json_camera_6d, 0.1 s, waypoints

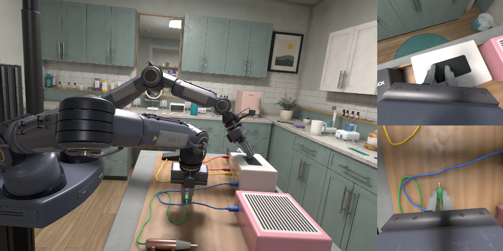R -6 234 767, -8 89 45, 100 7 4, 12. L 246 115 939, 49 87 -4, -34 15 -93, 23. Base. Camera 1249, 8 -98 -19
{"right": {"position": [-0.006, 0.234, 0.767], "rotation": [0.000, -0.455, 0.891, 0.997, 0.073, 0.037], "gripper": 0.012}, "left": {"position": [0.246, 0.115, 0.939], "rotation": [0.804, -0.463, -0.372, -0.341, 0.152, -0.928], "gripper": 0.023}, "base": [0.000, 0.000, 0.000]}

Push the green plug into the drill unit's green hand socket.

{"right": {"position": [0.027, 0.193, 0.780], "rotation": [0.369, -0.417, 0.831, 0.927, 0.232, -0.296], "gripper": 0.000}, "left": {"position": [0.245, 0.125, 0.941], "rotation": [0.811, -0.451, -0.372, -0.342, 0.151, -0.928], "gripper": 0.024}, "base": [0.000, 0.000, 0.000]}
